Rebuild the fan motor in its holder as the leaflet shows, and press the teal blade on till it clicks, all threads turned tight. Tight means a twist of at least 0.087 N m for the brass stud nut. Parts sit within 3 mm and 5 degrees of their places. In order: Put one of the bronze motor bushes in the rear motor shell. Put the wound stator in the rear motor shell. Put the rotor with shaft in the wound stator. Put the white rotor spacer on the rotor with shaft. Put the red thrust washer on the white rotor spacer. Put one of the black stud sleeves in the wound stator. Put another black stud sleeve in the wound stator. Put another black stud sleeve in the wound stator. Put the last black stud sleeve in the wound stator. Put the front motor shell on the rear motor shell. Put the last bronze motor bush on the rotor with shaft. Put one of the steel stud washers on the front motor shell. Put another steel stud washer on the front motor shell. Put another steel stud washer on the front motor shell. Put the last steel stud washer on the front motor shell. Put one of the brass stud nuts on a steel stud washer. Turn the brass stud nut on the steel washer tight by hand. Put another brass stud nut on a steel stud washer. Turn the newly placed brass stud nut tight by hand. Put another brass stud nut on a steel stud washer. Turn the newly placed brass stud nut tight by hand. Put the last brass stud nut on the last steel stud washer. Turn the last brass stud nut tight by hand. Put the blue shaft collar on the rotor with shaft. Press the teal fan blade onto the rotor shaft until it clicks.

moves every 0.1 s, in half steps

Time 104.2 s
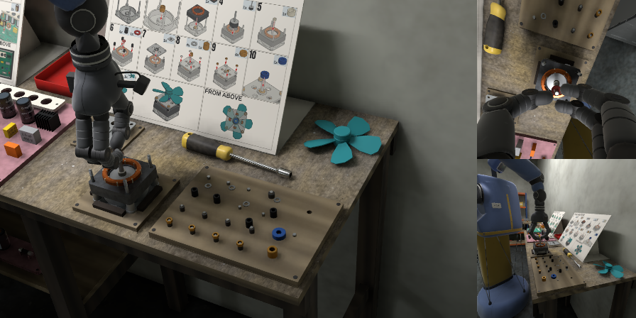C539 R436674479500600500474500403006t500483659i515515660m485508659e432543380

R496508503
R498508504
R498508504
R499508502
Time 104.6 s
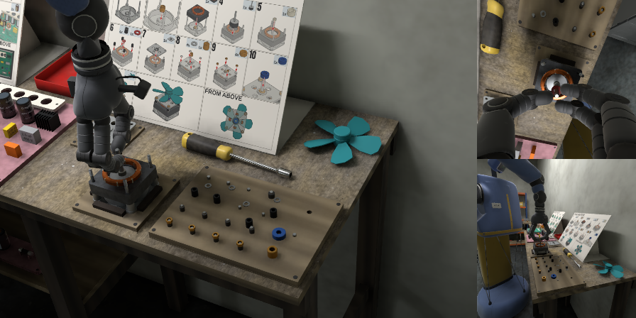C539 R436676479500600500474500403006t500483659i515515660m485508659e433544381

R497510501
R497510501
R496510503e504504502
R496508503
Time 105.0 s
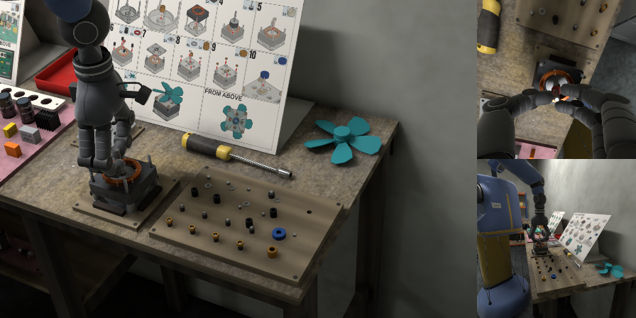C539 R436679479500600500474500403006t500483659i515515660m485508659e434546381

R497508501
R499510502
R499508502
R498508504
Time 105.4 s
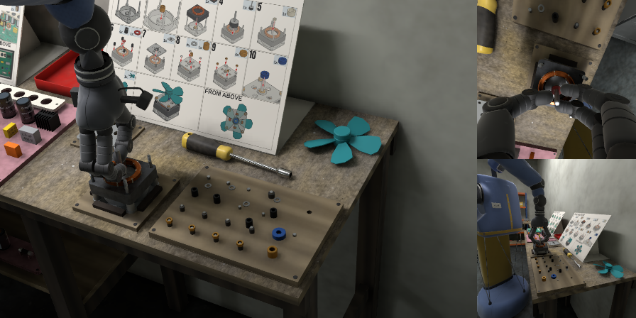C539 R436681479500600500474500403006t500483659i515515660m485508659e435547382

R496506503
hold
hold
R499496502t500502499i500497499
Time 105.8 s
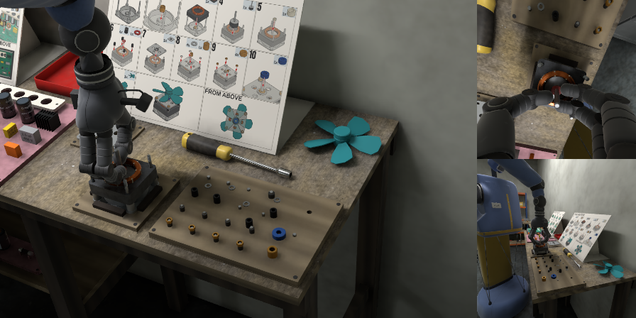C539 R436682479500600500474500403006t500483659i515516660m485508659e435548382

Rt500501500i500499500
Rt500499500i500501500m500501500
Rt500497500i500502500m500503500
Rt500496500i500504500m500504500
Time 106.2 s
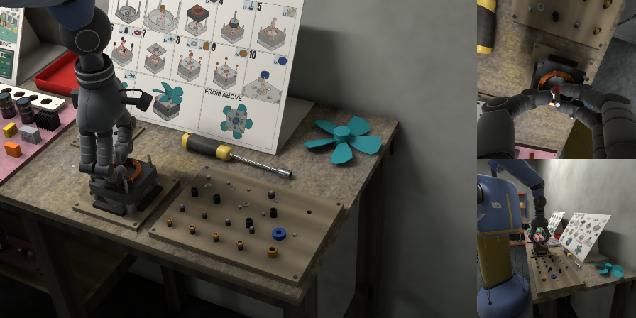C539 R436682479500600500474500403009t500482659i515517661m485510659e435547382

Rt500496500i500505500m500510501
Ri500502500
hold
R497494501m500503500
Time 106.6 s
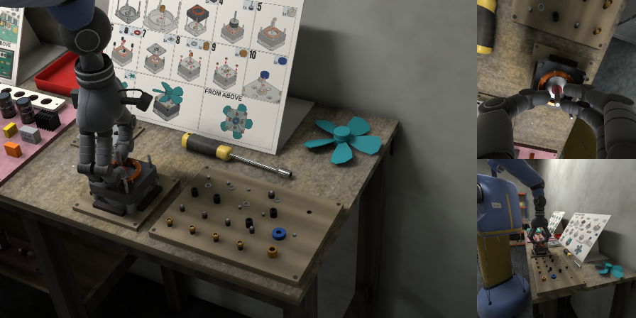C539 R436682479500600500474500403017t500479659i515520661m485518660e435547382

R497480501
R499464502
R499450502
R499442502t500501500
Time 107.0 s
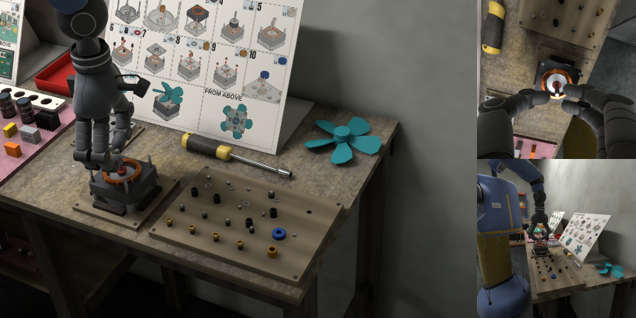C539 R436675479500600500474500403018t500478659i515520661m485519660e433544380

R504448502
R512462500i500499499e486478492
R532484495t500503499i500498499m500498500
R555502491t500500499i500499500m500499500
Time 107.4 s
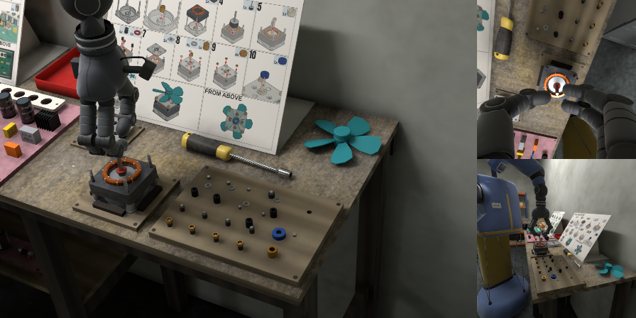C539 R441667478500600500474500403016t500480659i515519660m485518660e430539379

R575518488t500502499i500498500
R586528485t500500501i500499500
R581534485t500500501e514526503
R570536488
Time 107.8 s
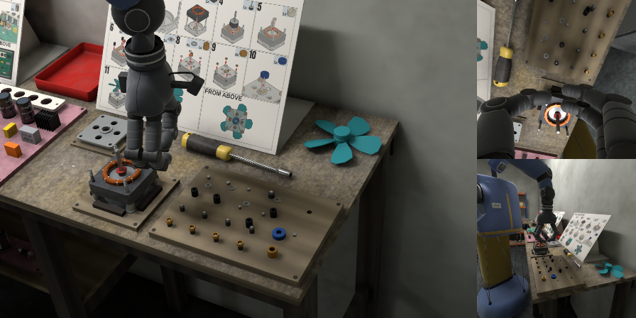C539 R459674475499600500474500403015t500480659i515518660m485518660e433544378

R554536493i500501500
R538538493
R521534495
R512526500
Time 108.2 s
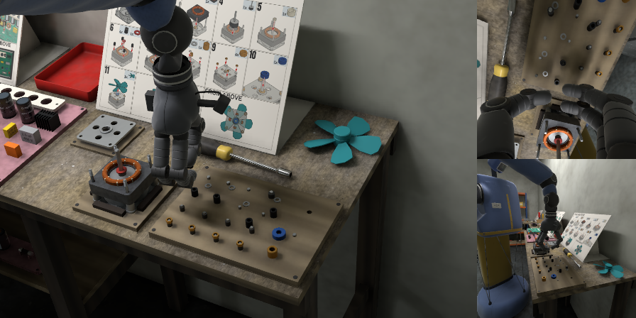C539 R467681474499600500474500403015t500480659i515518660m485518660e435550380

R504518502
R499512502
R497508501
R497506501
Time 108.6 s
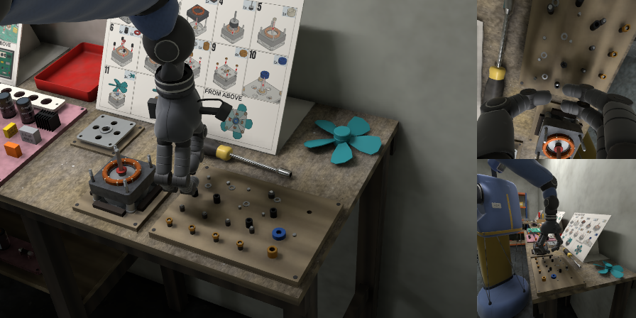C539 R467685474500600500474500403015t500480659i515518660m485518660e436552380

hold
R499500502
hold
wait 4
R497508501
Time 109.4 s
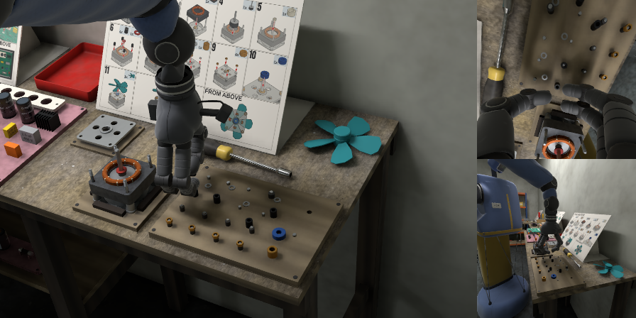C539 R468686474500600500474500403015t500480659i515518660m485518660e437552380

R496518500
R497518501
R497514501
R497508501
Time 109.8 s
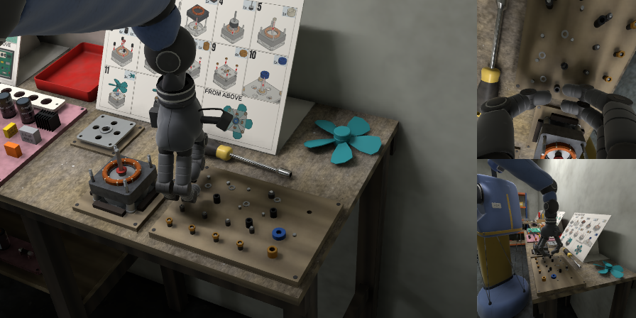C539 R467690473500600500474500403015t500480659i515518660m485518660e438555380

R497504501
R499502502
hold
hold
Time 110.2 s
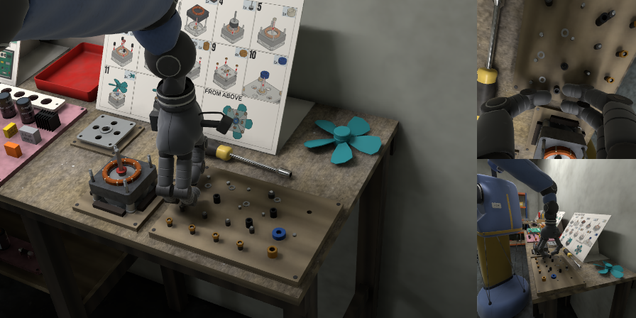C539 R467691473500600500474500403015t500480659i515518660m485518660e438556380

Rt500504500i500496500m500496500
Rt500505500i500495500m500495500
Rt500505500i500495500m500495500
Rt500504500i500495500m500495500
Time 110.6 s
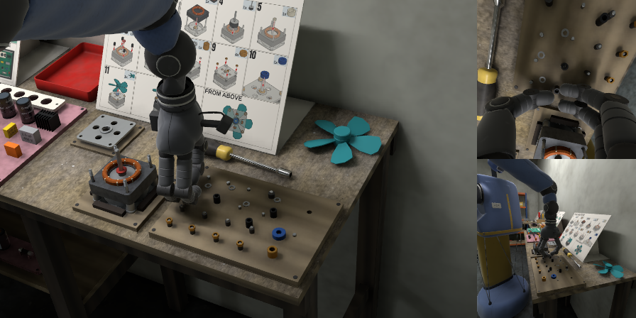C539 R467691473500600500474500403006t500485659i515514660m485513660e438556380

Rt500504500i500495500m500495500
Rt500504500i500495500m500495500
Rt500500499i500499499m500498500
Rt500501498i500497498m500500499
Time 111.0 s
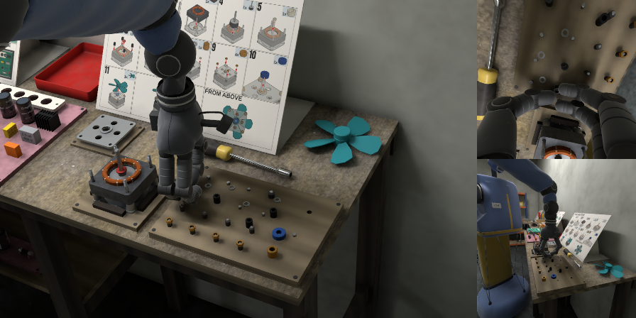C539 R467691473500600500474500403001t500487660i515512662m485509660e438556380

Rt500502497
Rt500503498i500496498m500499499
hold
hold
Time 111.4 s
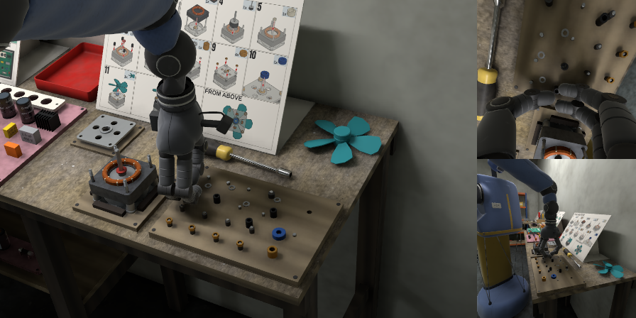C539 R467691473500600500474500403001t500486659i515512661m485508659e438556380

R497490501
R497478501
R496464503e491478500
R492454502
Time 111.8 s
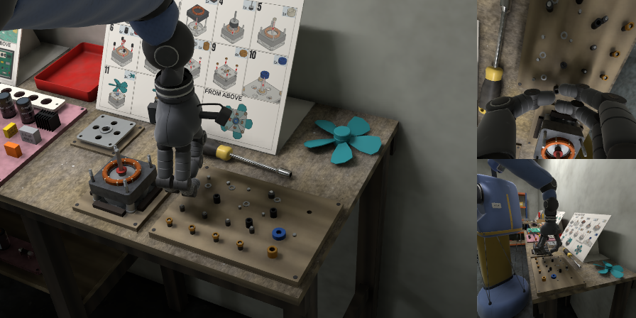C539 R467686473500600500474500403001t500486659i515512661m485508659e437553380

R477438504
R460426503
R434428505
R412440507499498502500e478460486
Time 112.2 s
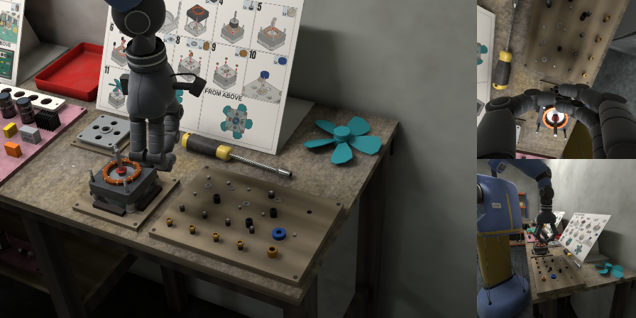C539 R459673474500600500474501403001t500486659i515512661m485508659e432544376

R399458509e481466489
R397472510499498502500e486478492
R402484508499496502500e491488495
R410490506e495490497
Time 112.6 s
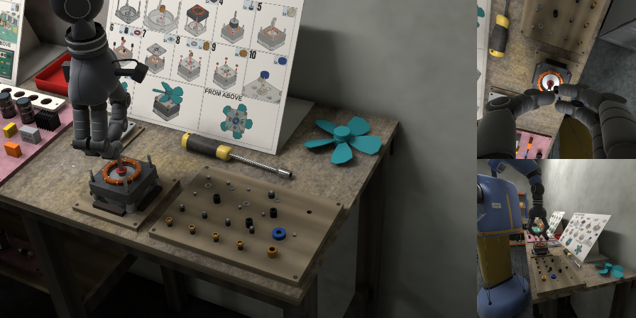C539 R435666475501600500476500403001t500486659i515512661m485508659e428537375

R425498507
R440504506
R457514504
R473518504
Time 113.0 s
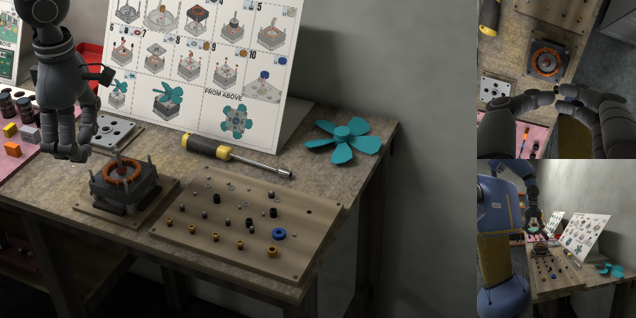C539 R424668475500600500476500403001t500486659i515512661m485508659e429537376

R485516503500498500500
R492512502
R495508502
R497506501
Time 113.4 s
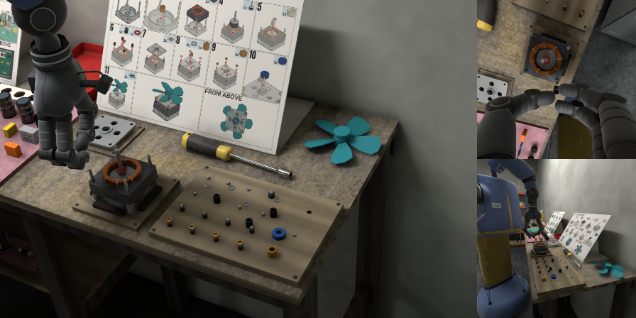C539 R423671475500600500477500403001t500486659i515512661m485508659e430539377

R497504501
hold
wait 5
R501500503
R504500500
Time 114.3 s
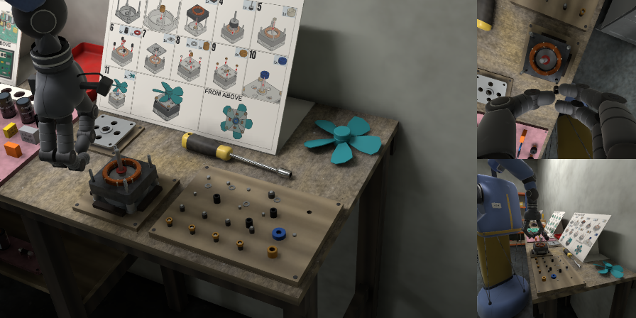C539 R423672475500600500477500403001t500486659i515512661m485508659e430540378

R505502498
R504504500
R502506501
R499506502
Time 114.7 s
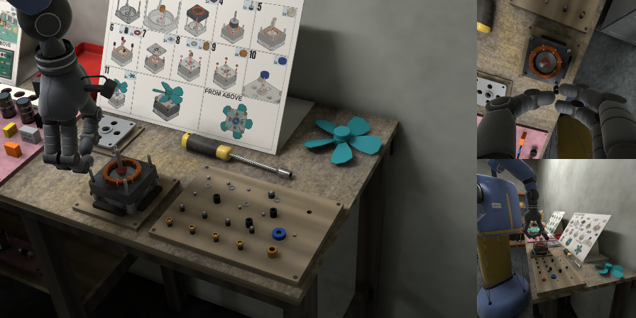C539 R424673475500600500477500403001t500486659i515512661m485508659e431541377

R497508501t500502499i500495497
R497510501
R497510501
R499508502
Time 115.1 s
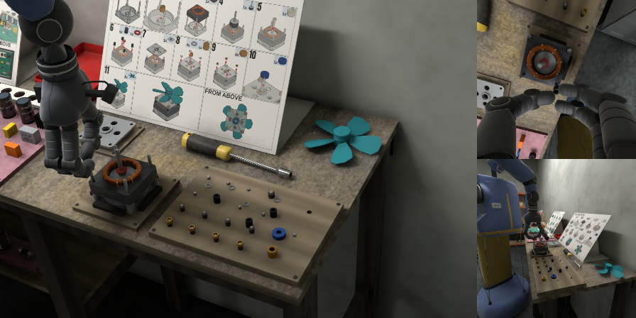C539 R424675475500600500477500403001t500486659i515512660m485508659e432543378

R499508502e503504499
R496508503
R496508503
R499508502
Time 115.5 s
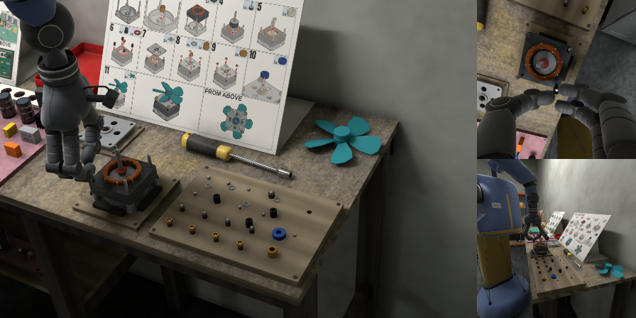C539 R424678475500600500477500403001t500486659i515512660m485508659e432543379

R499508502
R497508501
R497508501
R498508504
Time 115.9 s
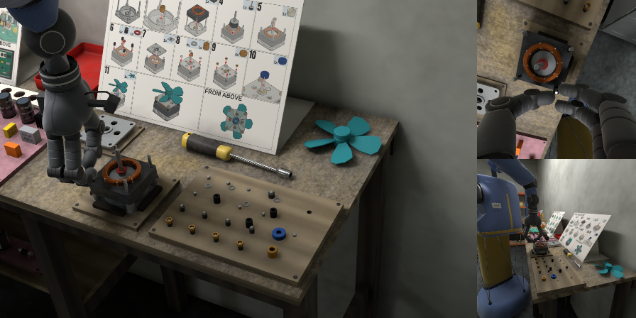C539 R424680475500600500477500403001t500486659i515512660m485508659e433545379

R498508504
R497508501
R497506501
hold
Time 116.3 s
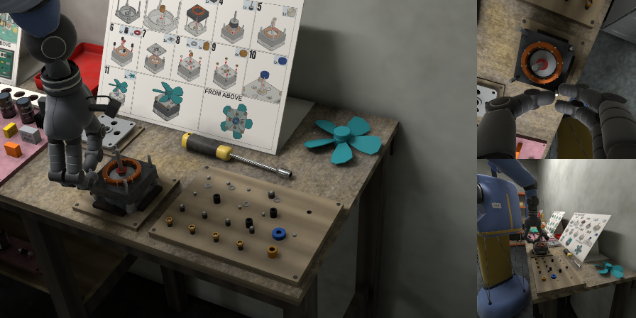C539 R424682475500600500477500403001t500486659i515512660m485508659e434547379

hold
hold
Rt500501500i500498499
R499496502t500499500i500500501
Rt500498500i500502500m500502500
